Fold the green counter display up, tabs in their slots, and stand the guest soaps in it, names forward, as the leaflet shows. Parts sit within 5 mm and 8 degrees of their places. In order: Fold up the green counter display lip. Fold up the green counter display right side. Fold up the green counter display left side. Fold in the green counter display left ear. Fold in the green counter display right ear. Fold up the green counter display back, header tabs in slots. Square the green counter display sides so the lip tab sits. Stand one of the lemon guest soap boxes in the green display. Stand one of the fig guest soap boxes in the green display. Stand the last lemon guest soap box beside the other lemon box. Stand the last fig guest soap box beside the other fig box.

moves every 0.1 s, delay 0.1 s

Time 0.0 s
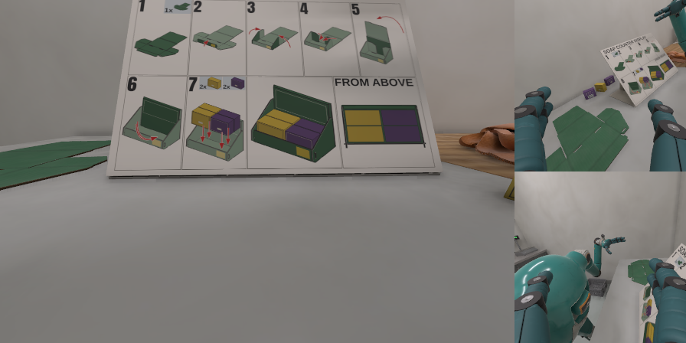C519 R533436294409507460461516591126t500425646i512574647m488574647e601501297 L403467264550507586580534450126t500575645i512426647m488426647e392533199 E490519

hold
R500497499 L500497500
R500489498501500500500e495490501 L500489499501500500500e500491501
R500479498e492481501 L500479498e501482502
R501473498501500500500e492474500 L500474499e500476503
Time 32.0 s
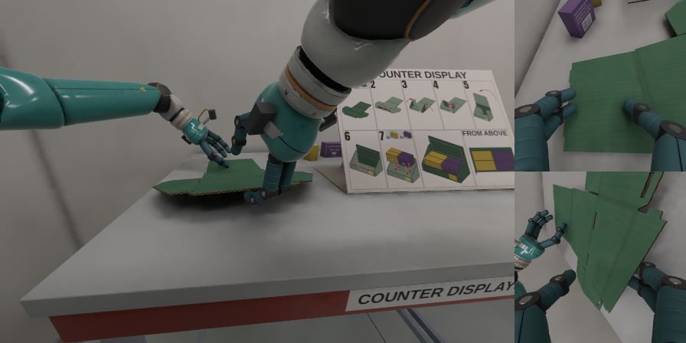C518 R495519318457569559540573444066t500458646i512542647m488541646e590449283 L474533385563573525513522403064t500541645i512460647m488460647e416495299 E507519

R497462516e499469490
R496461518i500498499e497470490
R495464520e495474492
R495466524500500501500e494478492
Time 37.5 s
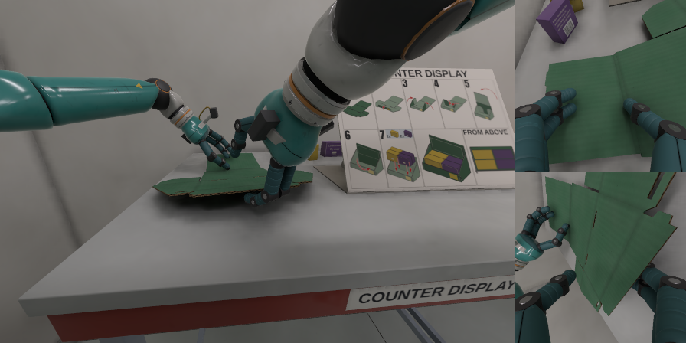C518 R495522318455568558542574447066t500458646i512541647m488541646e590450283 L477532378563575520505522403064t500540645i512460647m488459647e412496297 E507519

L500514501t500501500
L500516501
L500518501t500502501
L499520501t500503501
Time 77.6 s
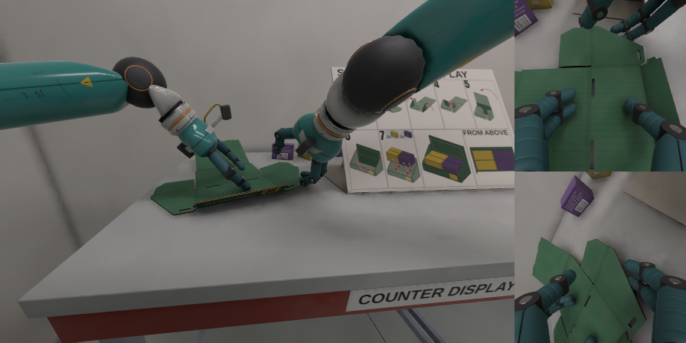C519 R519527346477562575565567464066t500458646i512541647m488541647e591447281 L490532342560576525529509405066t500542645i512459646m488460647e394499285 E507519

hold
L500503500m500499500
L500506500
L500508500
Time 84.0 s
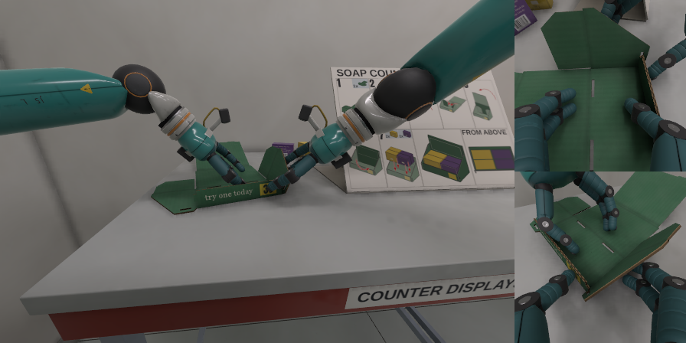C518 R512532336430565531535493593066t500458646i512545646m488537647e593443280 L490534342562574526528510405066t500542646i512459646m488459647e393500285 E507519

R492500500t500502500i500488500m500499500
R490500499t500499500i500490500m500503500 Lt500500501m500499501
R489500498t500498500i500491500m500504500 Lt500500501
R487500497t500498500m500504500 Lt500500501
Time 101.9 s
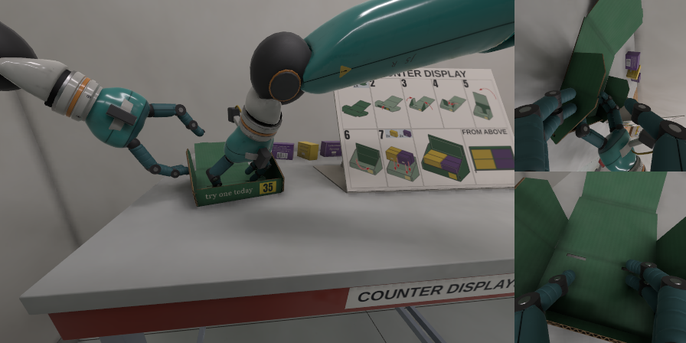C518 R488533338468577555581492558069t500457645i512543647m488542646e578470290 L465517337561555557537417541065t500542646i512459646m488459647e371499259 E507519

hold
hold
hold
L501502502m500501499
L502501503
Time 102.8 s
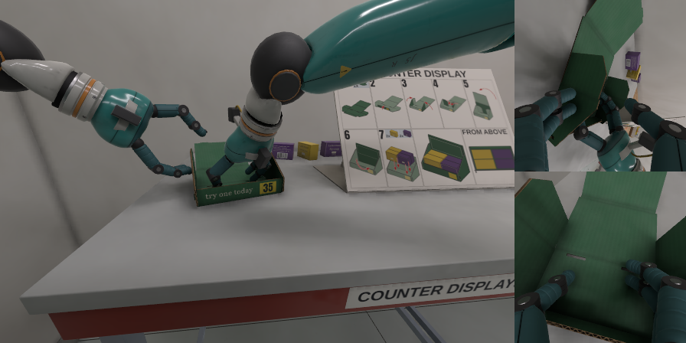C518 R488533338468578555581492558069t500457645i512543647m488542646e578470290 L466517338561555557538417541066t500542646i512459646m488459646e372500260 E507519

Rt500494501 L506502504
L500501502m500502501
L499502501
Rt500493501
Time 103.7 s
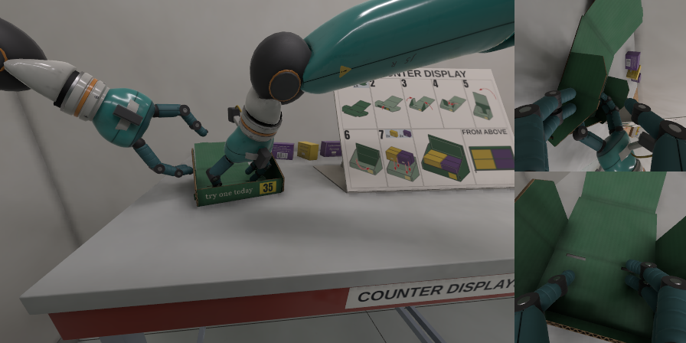C518 R488533338469578555581492558069t500456645i512543647m488542646e578470290 L467517338561556557538417541066t500542646i512459646m488459646e373500261 E507519

L480489503506507505500
L477484512512513511500m500499500
Rt500494501 L479481523517518515500
Rm500502501 L484481531520521518500
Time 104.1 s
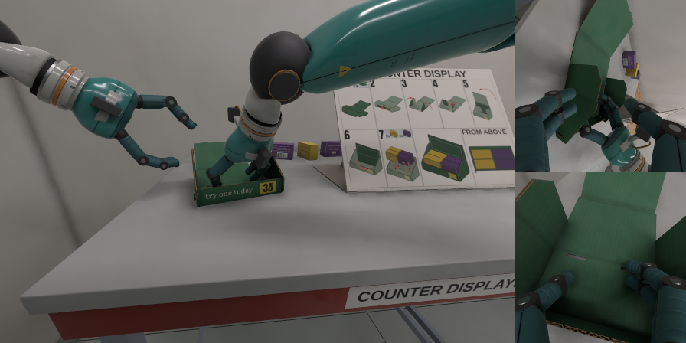C518 R488533338469577555581491558069t500456645i512543647m488542647e578470290 L458511340562555555551418525065t500542646i512459646m488460647e367488258 E507519

L491486536521523520500
L496491539521524521500
L501498541521524521500
Rm500502500 L505504542522523520500
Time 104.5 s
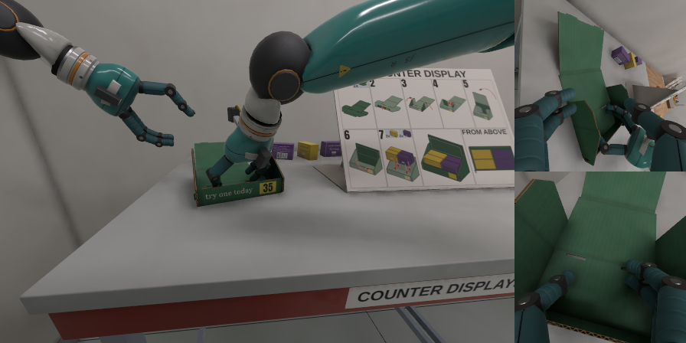C518 R488533338469577555581491558069t500457646i512543647m488542647e578470290 L455505352564558551572432486065t500542646i512459646m488459647e371487266 E507519

L508511540522523520500
Rm500503500 L509517537522523521500
L509525532522523521500
L508531527521522520500
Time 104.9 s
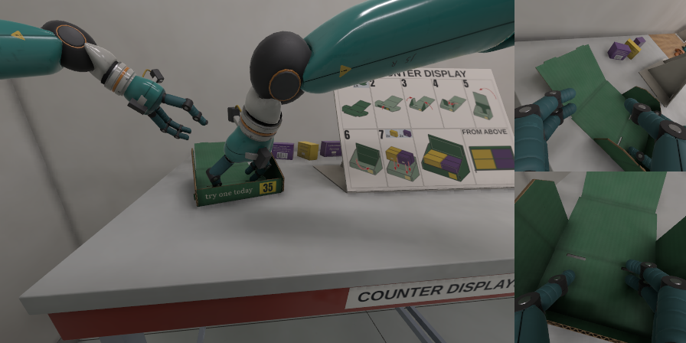C518 R488533338468577555581492558069t500457646i512543647m488542647e578470290 L458509368563562547575466443065t500542646i512459646m488459647e383491280 E507519

L506534519519520518500
L504533512516517515500
L502531507511512510500
L500527504506506506500
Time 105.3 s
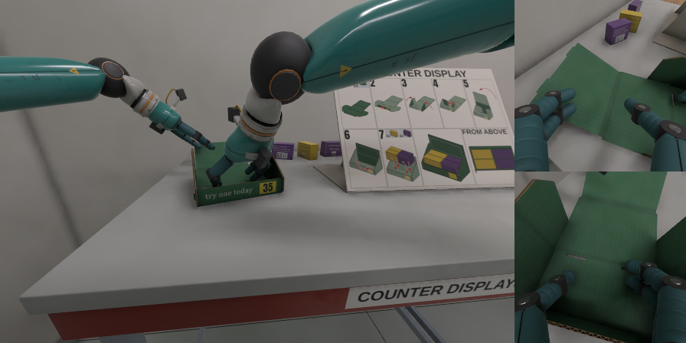C518 R488533338468578555581492558069t500457646i512543647m488542646e578470290 L462523377561566545555506417065t500542646i512459646m488459647e392497285 E507519

L499524502503502503500
Rt500494500 L499521501
L500514501
hold
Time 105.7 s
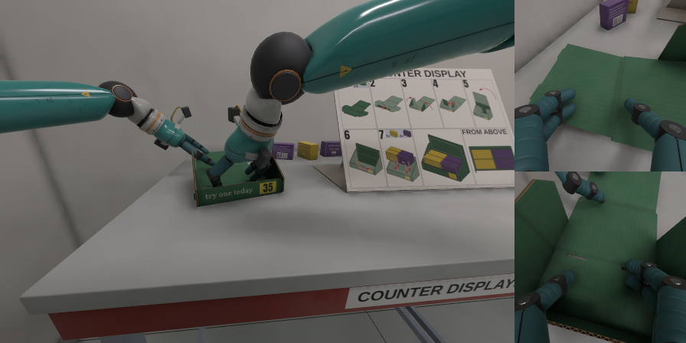C518 R488533338468577555581492558069t500457646i512543647m488542646e578470290 L462531377560566546552512415066t500542646i512459646m488458647e392500284 E507519

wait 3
Rt500494501 Lm500502500
hold
Rm500503502
hold
Lm500502500
hold
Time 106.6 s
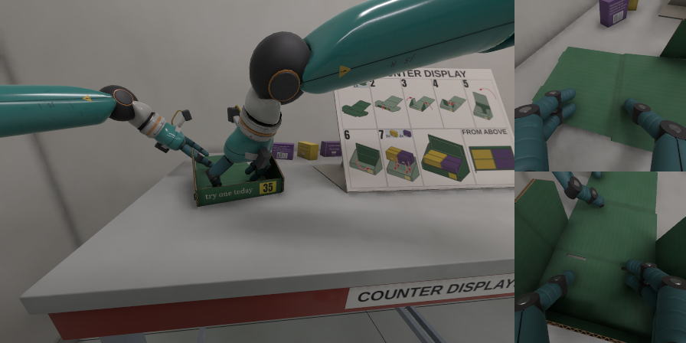C518 R488533338469577555581491558069t500457645i512543647m488542647e578470290 L462533377560566546552512415066t500542646i512459646m488459647e392500284 E507519

Rm500503501 L500503502
L500505502
L500508501
L500510501
L499511501m500502500
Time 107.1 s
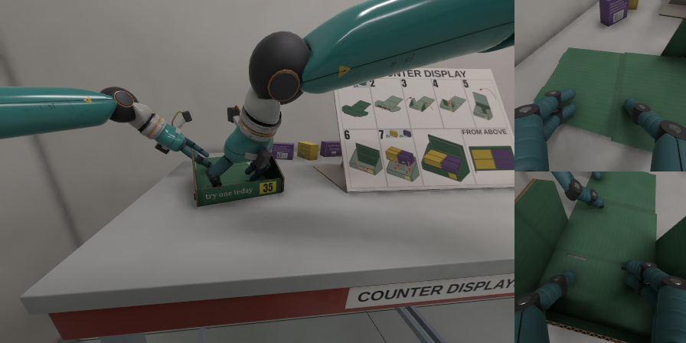C518 R488533338469577555581491558069t500457645i512543647m488542647e577470290 L462533377560566546552512415066t500542645i512459646m488459647e393500284 E507519

L499514501
Rt500494501 L499516501t500501500
L499517501
R501518501m500503500 L500518501
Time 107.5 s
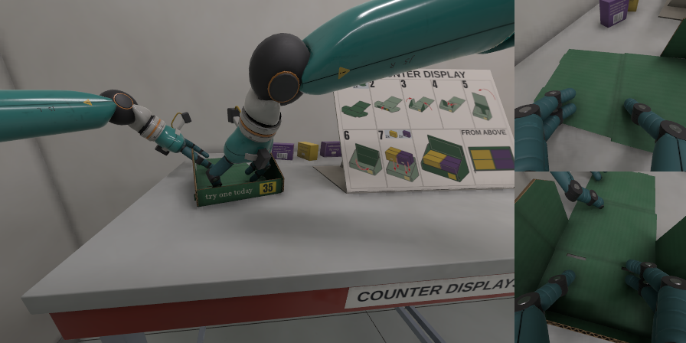C518 R488534339469577555581491558069t500457645i512543647m488543647e577470290 L462534377561565546552511415065t500542645i512459646m488459647e393501284 E507519

L500519501t500501501
L499520501
hold
hold
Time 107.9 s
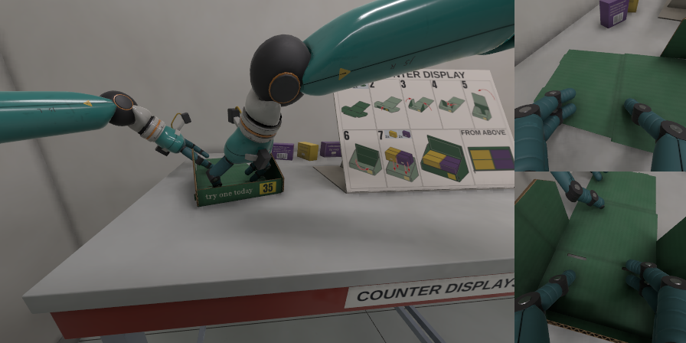C518 R488534339468577555581492558068t500458645i512543647m488543646e578470290 L462534377561564546552511415066t500542645i512459646m488459646e393502284 E507519

R502505500t500506501i500492500m500492501
R502492499t500511500i500488500m500488500 L500521501
R499477500499501497500i500488500 Lt500501501
R495464503499502498500t500512500i500488500m500488500 L500520500
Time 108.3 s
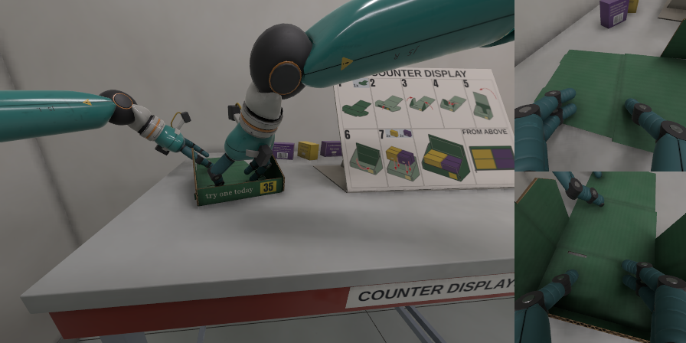C518 R489531337470579554581491558055t500464646i512535647m488536647e578469290 L462534377562564546552510415066t500543645i512459646m488460646e393501284 E507519

R486463503496504499500t500512500i500488500m500488500 Lm500501501
R476465504495506499500t500512500i500487500m500488500
R467471504494506498500t500507498i500495499m500495499 Lm500500501
R462477505494506498500t500519493i500485495m500486496 Lt500500501
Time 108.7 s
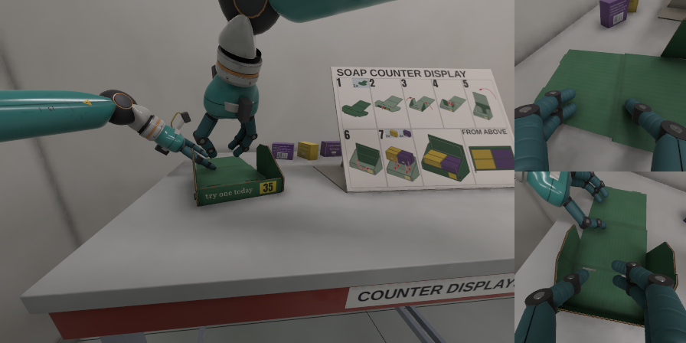C518 R482515338475582551584493553028t500477646i512522647m488523647e571459291 L462534377561564546552511415066t500543645i512459646m488460646e393501284 E507519

R458484506495505499500t500502500i500498500m500498500
R456490507495505499500t500510497i500491498m500491498
R455495508495506499500t500494503i500504502m500502502
R456499510495507499500m500501501
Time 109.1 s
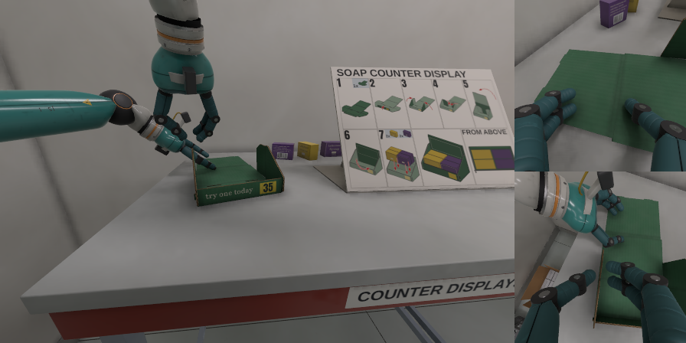C518 R464509339480587546588495547011t500487643i512514645m488516645e550455291 L462534377561564546552511415066t500542645i512459646m488460646e393501284 E507519

R462506512494507499500 Lm500499501
R473513513494506499500t500497501i500502501
R486522510497504499500 Lt500500501
R496528505
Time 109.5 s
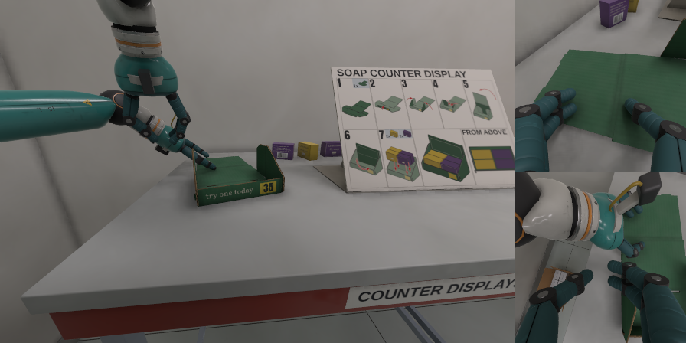C518 R450512343486591539592497539019t500482645i512518646m488518646e526458286 L462534377562564546552511415066t500542645i512459646m488460646e393501284 E507519

R501531503
R502529503500500501500
R501520502 Lt500500501m500499501
hold
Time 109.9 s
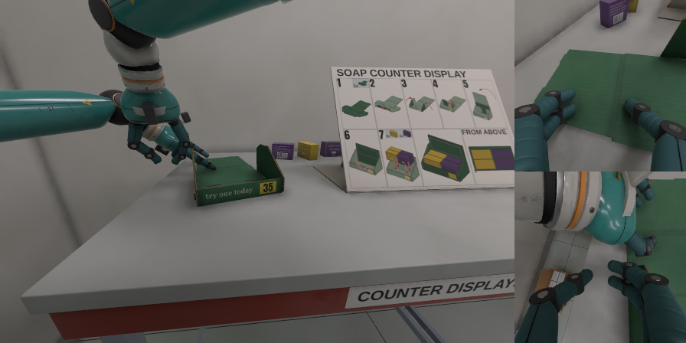C518 R450524343487591540592497538020t500481645i512518647m488518646e524464285 L462534377561564546552511415066t500542646i512459646m488460647e393501284 E507519

Lm500498501
R500501503
hold
R501502503
R510501508499500500500
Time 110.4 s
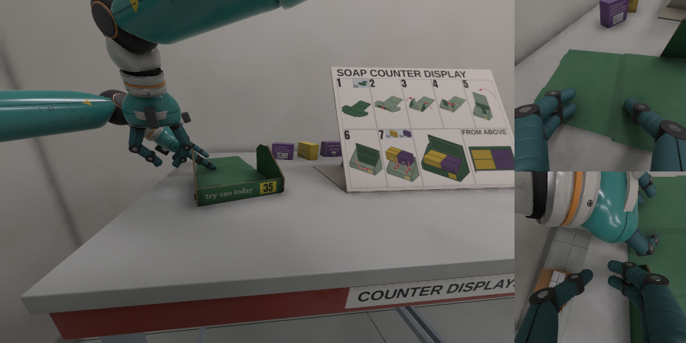C518 R450524343486591540592497538020t500481645i512518647m488518646e524465286 L462534377561564546552511415066t500542646i512459646m488460647e393501284 E507519

R520501513498500500500
R526501514497500499500 L500520501
R528502511497500499500 Lm500498501
R525503506496500499500m500505501 Lm500497501
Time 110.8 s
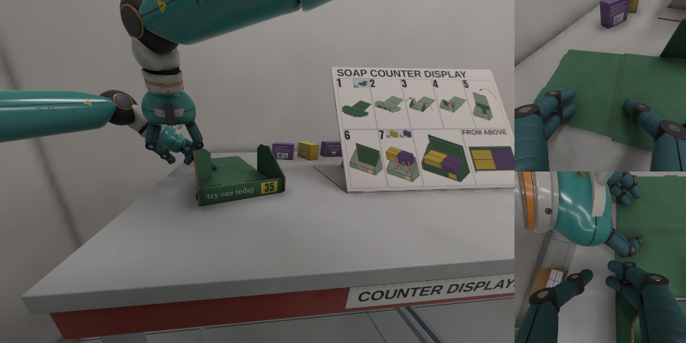C518 R457523346487592538592497538018t500481645i512518647m488514646e529465288 L462534377561564546552510415066t500542646i512459646m488460647e393501284 E507519

R523503500496500499500
R518503492496500499500m500505501
R514503486496500499500m500504501
R511503482
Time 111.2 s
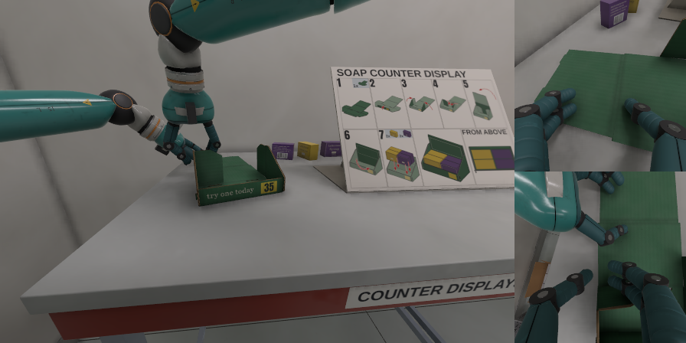C518 R466524344488594533592498539020t500481645i512518647m488518646e538464290 L462534377561564546552510415066t500542646i512459646m488460647e393501284 E507519

R509503481
R508502481
R507502481 Lt500499500m500496500
R507502481m500498500
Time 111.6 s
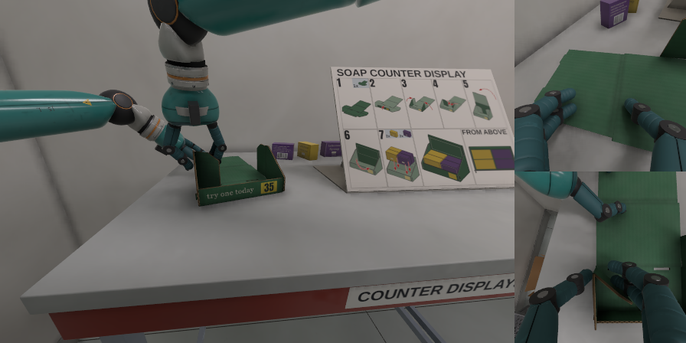C518 R470524335488594533592498539022t500481645i512518647m488522647e546462292 L462534377561564546552510415066t500542646i512459646m488460647e393501284 E507519

R507502480
R507502480m500496499
R507501481m500495499
R507499482m500495499
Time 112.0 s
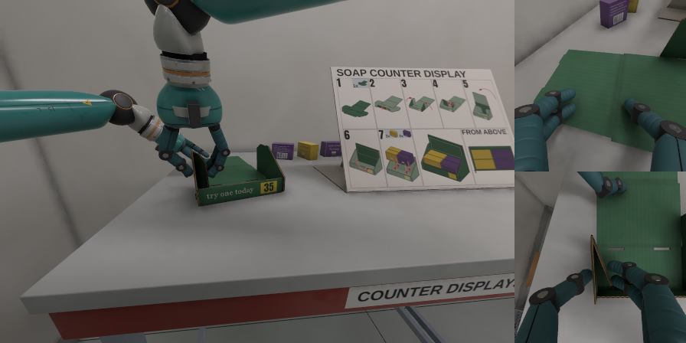C518 R473524325488594533592498539021t500481645i512519647m488520647e554461292 L462534377561564546552510415065t500542645i512459646m488459646e393501284 E507519

R507495484m500497499 Lt500501500m500497501
R506480493m500499499
R504468501i500498499
R502476504m500501500
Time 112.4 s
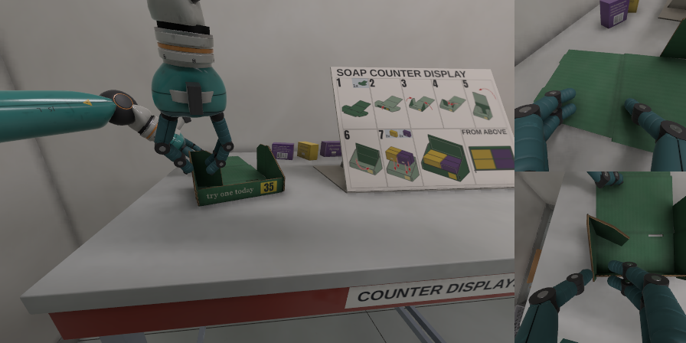C518 R476517321488594533592498539020t500481645i512519647m488517646e557458292 L462534377561564546552511415066t500542645i512459646m488459646e393501284 E507519

R501493503
L499520500t500500501m500496502
hold
hold
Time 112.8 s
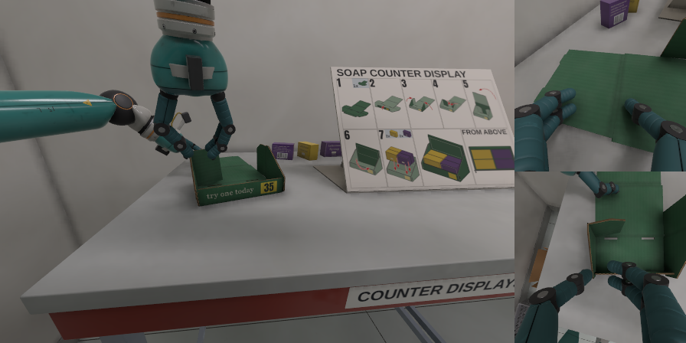C518 R476513321488594533592498539020t500481645i512518646m488518646e557454292 L462534377561564546553511416066t500542645i512459646m488459647e393501284 E507519

hold
R499502504
R499503505
hold
